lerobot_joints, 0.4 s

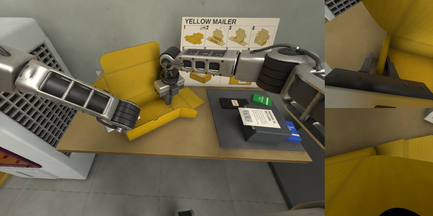R joints 80 18 -95 71 -97 78 -149, 512 -77 16, 1 0 -100, 40 -92 0, 2. L joints 97 17 -128 115 -127 82 -45, 422 128 24, 51 32 -80, 46 -88 -7, 34. Torso joints 461. Base. Head -6 50. Camera 111 -9 450, 64 -7 -76, -11 -99 0
{"right_j1.pos": 79.5, "right_j2.pos": 18.1, "right_j3.pos": -95.4, "right_j4.pos": 71.4, "right_j5.pos": -96.9, "right_j6.pos": 78.4, "right_j7.pos": -149.3, "right_grip.pos": 2, "left_j1.pos": 97.0, "left_j2.pos": 17.2, "left_j3.pos": -127.8, "left_j4.pos": 115.3, "left_j5.pos": -126.7, "left_j6.pos": 82.3, "left_j7.pos": -44.7, "left_grip.pos": 31, "t1.pos": 460.7, "forward.pos": 0.0, "left.pos": 0.0, "turn_left.pos": 0.0, "pan.pos": -6.0, "tilt.pos": 50.0}

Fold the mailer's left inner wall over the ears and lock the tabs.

{"right_j1.pos": 78.3, "right_j2.pos": 17.1, "right_j3.pos": -96.0, "right_j4.pos": 69.1, "right_j5.pos": -97.0, "right_j6.pos": 77.7, "right_j7.pos": -150.6, "right_grip.pos": 0, "left_j1.pos": 94.1, "left_j2.pos": 15.4, "left_j3.pos": -130.4, "left_j4.pos": 112.8, "left_j5.pos": -129.7, "left_j6.pos": 82.4, "left_j7.pos": -42.9, "left_grip.pos": 31, "t1.pos": 457.2, "forward.pos": 0.0, "left.pos": 0.0, "turn_left.pos": 0.0, "pan.pos": -6.1, "tilt.pos": 50.0}
